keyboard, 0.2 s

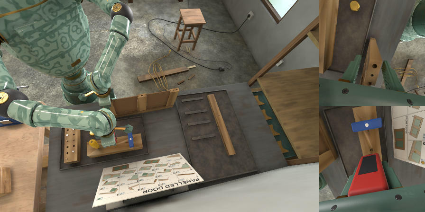R -133 741 185, -1 100 0, 26 1 -97, 42. L -178 773 365, -3 100 0, -25 -1 97, 44. Base. Camera 961, 10 90 43, 99 -11 0

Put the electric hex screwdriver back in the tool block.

R> f19 w1 x10
